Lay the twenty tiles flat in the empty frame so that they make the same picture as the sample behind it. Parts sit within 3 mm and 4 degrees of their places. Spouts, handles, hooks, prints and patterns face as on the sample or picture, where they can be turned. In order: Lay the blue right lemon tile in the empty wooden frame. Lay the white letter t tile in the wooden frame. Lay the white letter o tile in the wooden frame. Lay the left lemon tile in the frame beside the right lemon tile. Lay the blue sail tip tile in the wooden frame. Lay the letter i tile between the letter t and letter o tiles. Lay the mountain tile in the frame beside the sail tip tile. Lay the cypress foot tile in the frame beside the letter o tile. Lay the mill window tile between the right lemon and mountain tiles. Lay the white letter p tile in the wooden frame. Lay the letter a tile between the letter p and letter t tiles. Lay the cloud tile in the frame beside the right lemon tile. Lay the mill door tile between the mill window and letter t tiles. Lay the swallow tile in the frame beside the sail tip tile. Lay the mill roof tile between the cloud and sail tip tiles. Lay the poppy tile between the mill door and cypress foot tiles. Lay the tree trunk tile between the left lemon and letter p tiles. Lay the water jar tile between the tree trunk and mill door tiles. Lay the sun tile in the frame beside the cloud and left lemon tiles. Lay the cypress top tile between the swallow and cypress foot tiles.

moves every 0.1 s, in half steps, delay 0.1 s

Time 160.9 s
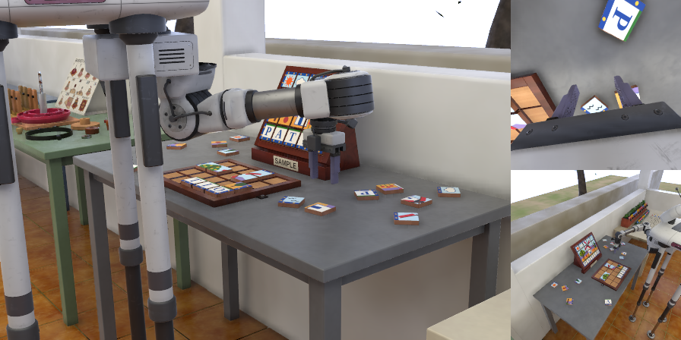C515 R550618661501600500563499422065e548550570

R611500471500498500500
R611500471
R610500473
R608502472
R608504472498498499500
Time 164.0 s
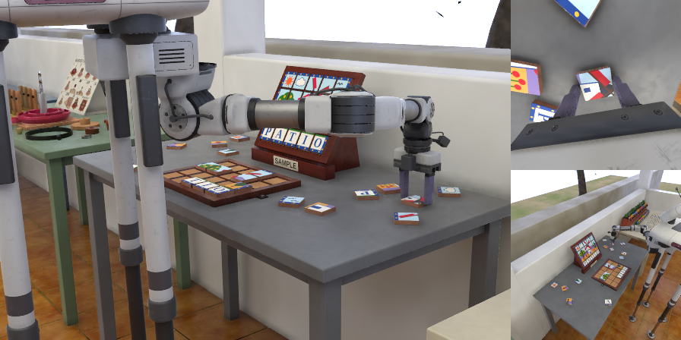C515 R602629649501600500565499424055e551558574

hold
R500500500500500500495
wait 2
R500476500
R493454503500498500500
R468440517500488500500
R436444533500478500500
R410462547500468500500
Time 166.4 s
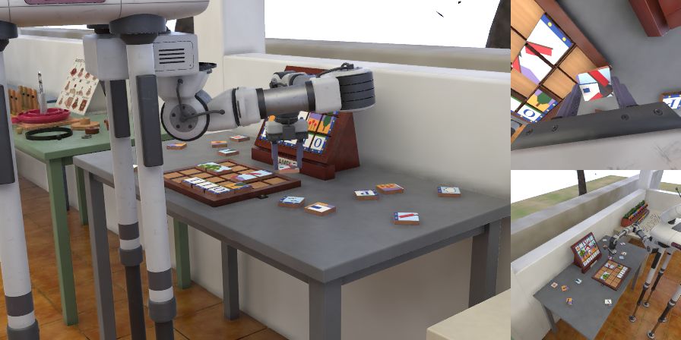C515 R519616692501600500599499517055e555551609

R392500557500460500500
R394500558502462501500
R399504554502464501500
R409510549502468501500
R432518535500476500500
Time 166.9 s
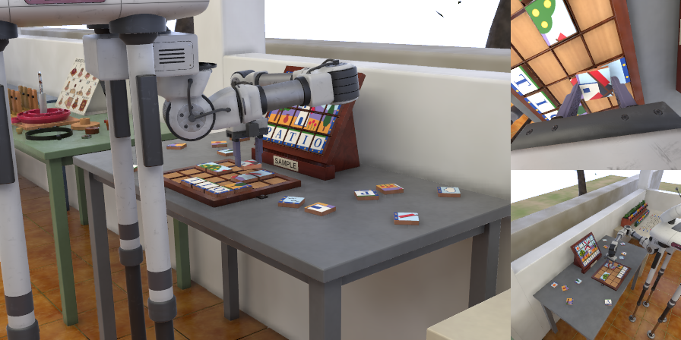C515 R489617707501600501585499552055e548551641

R456522524499484502500
R479516510
R493506503502496501500
hold
R500498500500500500500
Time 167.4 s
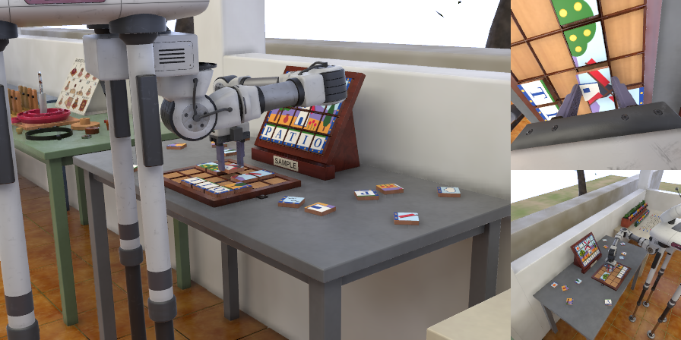C515 R481620711500600501580499561055e545553646

R500500500
R500512500
R502522501
R500524500
R500518500500500500510
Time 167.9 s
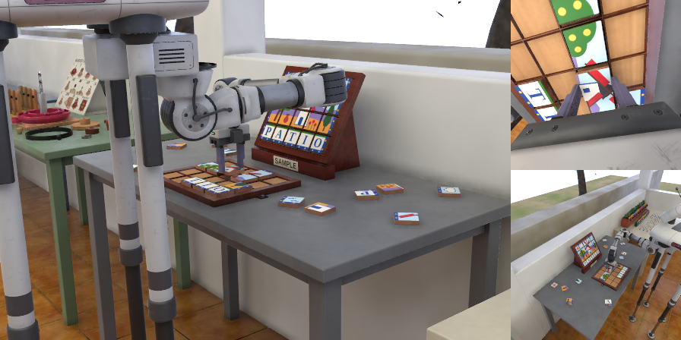C515 R481623711500600501580499560055e545555647

R500510500500500500507
hold
hold
hold
hold
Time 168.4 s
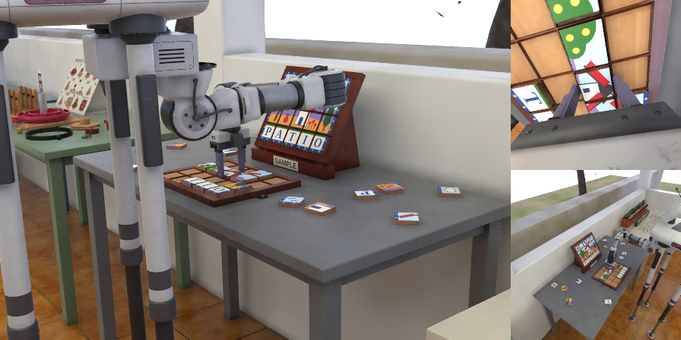C515 R481625711500600501580500560062e545556647

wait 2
R507480497
R518460490500504500503
R544460476501510498500e520482454
R570476461500514500500e530490427
R590488453500516500500e536500407
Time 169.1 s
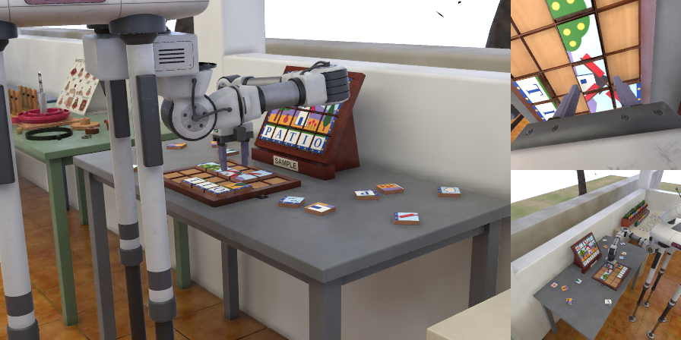C515 R487619708501600501582499557062e549552638

R596494450500518500500e531496399
R599498449500520500500e525498397
R599500449500520500500
R599498449500518500500
R596500450498518499500
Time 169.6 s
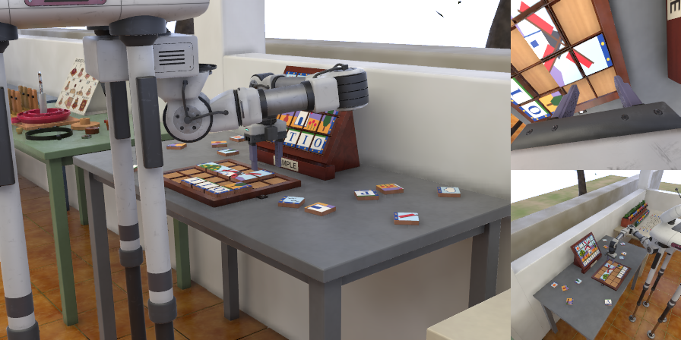C515 R512618695500600501590499543065e555552612

R597502448498520499500
R597502448498520499500
R599500449500518500500
R598500451500518500500
R598500451500518500500
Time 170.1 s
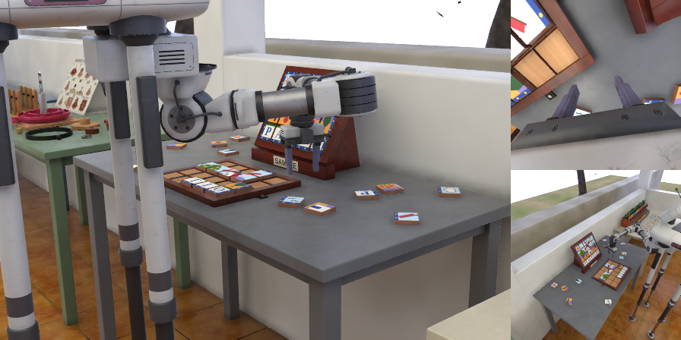C515 R534618684500600501596499529065e555552595

R599500449498520499500
R597502448498520499500
R596504450500518500500
R590514453500516500500
R581522459501516498500
